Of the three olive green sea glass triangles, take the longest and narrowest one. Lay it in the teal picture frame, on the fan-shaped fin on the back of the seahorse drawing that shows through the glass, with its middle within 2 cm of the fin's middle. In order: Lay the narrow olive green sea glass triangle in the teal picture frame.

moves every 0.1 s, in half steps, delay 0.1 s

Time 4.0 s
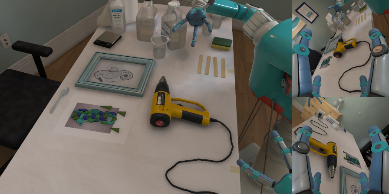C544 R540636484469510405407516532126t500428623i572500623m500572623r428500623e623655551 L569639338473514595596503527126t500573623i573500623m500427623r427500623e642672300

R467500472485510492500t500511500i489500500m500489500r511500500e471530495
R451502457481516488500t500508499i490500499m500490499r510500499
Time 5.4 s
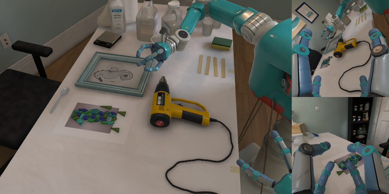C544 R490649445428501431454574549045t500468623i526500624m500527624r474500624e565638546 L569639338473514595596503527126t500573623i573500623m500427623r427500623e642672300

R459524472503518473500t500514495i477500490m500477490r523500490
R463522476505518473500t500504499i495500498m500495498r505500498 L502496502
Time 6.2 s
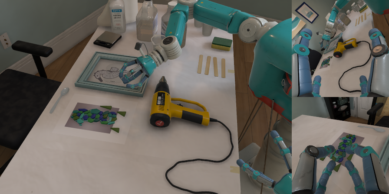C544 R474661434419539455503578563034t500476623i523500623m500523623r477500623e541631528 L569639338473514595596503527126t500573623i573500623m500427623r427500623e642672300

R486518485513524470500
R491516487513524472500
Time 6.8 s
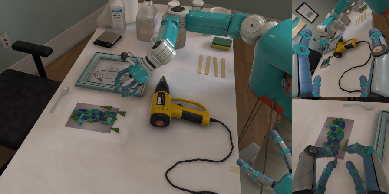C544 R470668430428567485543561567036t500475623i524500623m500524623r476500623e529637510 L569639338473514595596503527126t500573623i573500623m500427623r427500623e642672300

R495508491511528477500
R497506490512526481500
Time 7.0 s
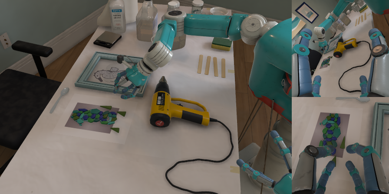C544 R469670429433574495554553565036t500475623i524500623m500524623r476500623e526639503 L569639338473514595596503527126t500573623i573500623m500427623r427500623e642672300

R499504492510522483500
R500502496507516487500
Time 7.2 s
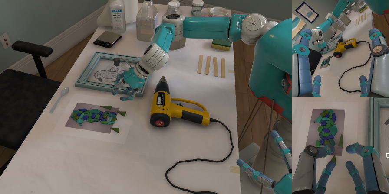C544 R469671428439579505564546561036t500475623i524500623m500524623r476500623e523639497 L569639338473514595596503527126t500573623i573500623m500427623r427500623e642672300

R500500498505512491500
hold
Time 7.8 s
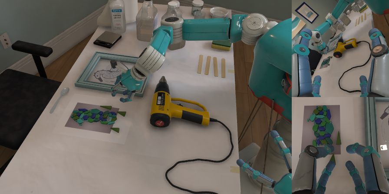C544 R469671428444582511571541558036t500475623i524500623m500524623r476500623e522639490 L569639338473514595596503527126t500573623i573500623m500427623r427500623e642672300

R490500501t500506498i493500498m500493498r507500498
R476504503t500502500i499500500m500499500r501500500
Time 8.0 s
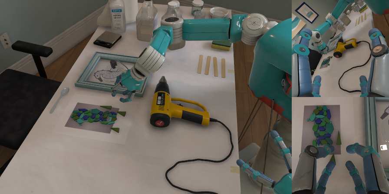C544 R469672428444582511571541558034t500476623i524500623m500524623r476500623e522639490 L569639338473514595596503527126t500573623i573500623m500427623r427500623e642672300

R462512504t500506498i491500497m500491497r509500497
R450520506t500499501i501500501m500501501r499500501
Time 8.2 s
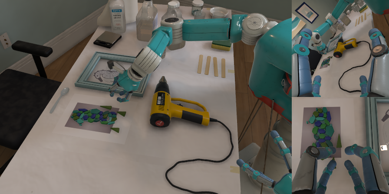C544 R465673428444582511571541558029t500479622i521500622m500521622r479500622e521639490 L569639338473514595596503527126t500573623i573500623m500427623r427500623e642672300

R450530506
R458538505
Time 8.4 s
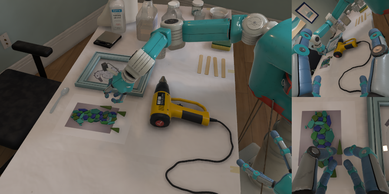C544 R459676429444582511571540558025t500480622i519500622m500519622r481500622e521640488 L569639338473514595596503527126t500573623i573500623m500427623r427500623e642672300

R472536505
R488530503
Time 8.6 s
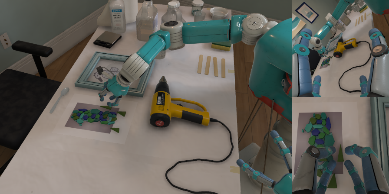C544 R455680430444582512571540558029t500478623i521500623m500521623r479500623e521642487 L569639338473514595596503527126t500573623i573500623m500427623r427500623e642672300

R498522502
R500518502500502500500
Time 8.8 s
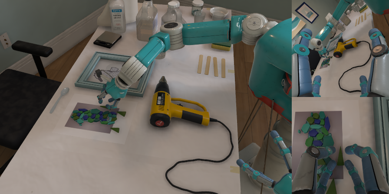C544 R454684430444582511571540558030t500478623i521500623m500521623r479500623e521643486 L569639338473514595596503527126t500573623i573500623m500427623r427500623e642672300

R500516500
R502516500
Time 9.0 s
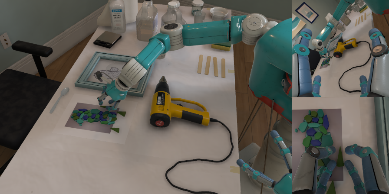C544 R454686430444582512571540557030t500478623i521500623m500521623r479500623e522644486 L569639338473514595596503527126t500573623i573500623m500427623r427500623e642672300

R502508502
hold
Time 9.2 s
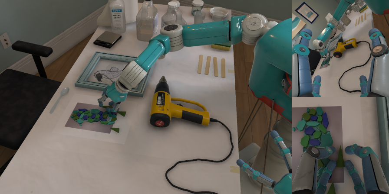C544 R454688430444582512571540557030t500478623i521500623m500521623r479500623e522645486 L569639338473514595596503527126t500573623i573500623m500427623r427500623e642672300

hold
hold
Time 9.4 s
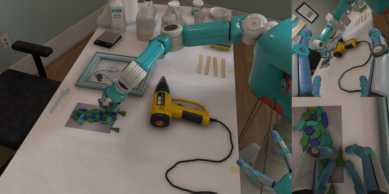C544 R454688430444582512571540557030t500478623i521500623m500521623r479500623e522645486 L569639338473514595596503527126t500573623i573500623m500427623r427500623e642672300

hold
R502496502
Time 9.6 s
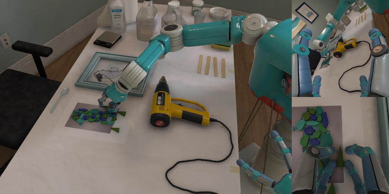C544 R454688430444582512571540557030t500478623i521500623m500521623r479500623e522645486 L569639338473514595596503527126t500573623i573500623m500427623r427500623e642672300

R502494502
hold
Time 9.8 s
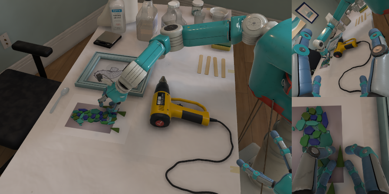C544 R454688430444582512571540557030t500478623i521500623m500521623r479500623e522645486 L569639338473514595596503527126t500573623i573500623m500427623r427500623e642672300

hold
hold
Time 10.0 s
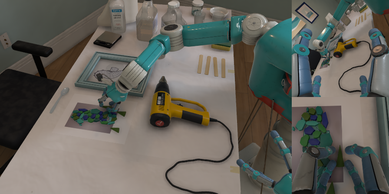C544 R454688430444582512571540557030t500478623i521500623m500521623r479500623e522645486 L569639338473514595596503527126t500573623i573500623m500427623r427500623e642672300

R500500502
R500504502
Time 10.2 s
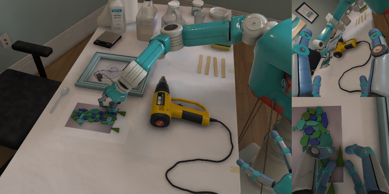C544 R454688430444582512571540557030t500478623i521500623m500521623r479500623e522645486 L569639338473514595596503527126t500573623i573500623m500427623r427500623e642672300

hold
R502500500
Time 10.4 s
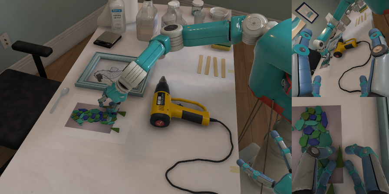C544 R454688430444582512571540557030t500478623i521500623m500521623r479500623e522646486 L569639338473514595596503527126t500573623i573500623m500427623r427500623e642672300

hold
hold
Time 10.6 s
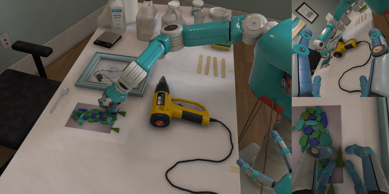C544 R454688430444582512571540557029t500478623i521500623m500521623r479500623e522646486 L569639338473514595596503527126t500573623i573500623m500427623r427500623e642672300

hold
hold
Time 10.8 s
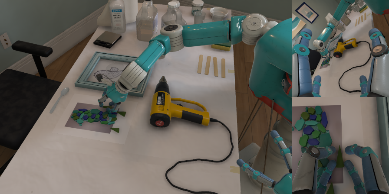C544 R454688430444582512571540557029t500478623i521500623m500521623r479500623e522646486 L569639338473514595596503527126t500573623i573500623m500427623r427500623e642672300

R504498500t500505500i495500500m500496500r504500500
hold
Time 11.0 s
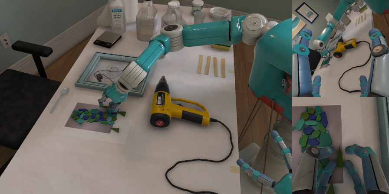C544 R454688430444582512571540557029t500478623i521500623m500521623r479500623e522646486 L569639338473514595596503527126t500573623i573500623m500427623r427500623e642672300

R504500500t500505500m500496500r504500500
R504500502t500505500i495500500m500496500r505500500
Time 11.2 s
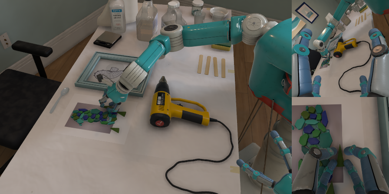C544 R455688430444582512571540557023t500482623i518500623m500518623r482500623e522646486 L569639338473514595596503527126t500573623i573500623m500427623r427500623e642672300

R506502501t500505500i495500500m500495500
Rt500505500i495500500m500495500r505500500
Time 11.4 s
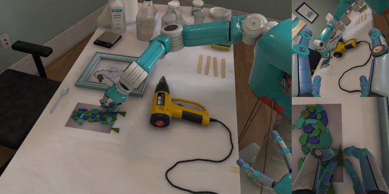C544 R455689430444582512571541557019t500485623i516500623m500517623r483500623e522646486 L569639338473514595596503527126t500573623i573500623m500427623r427500623e642672300

R504502500t500505500i495500500m500495500r506500500
R504504500t500505500i495500500m500494500
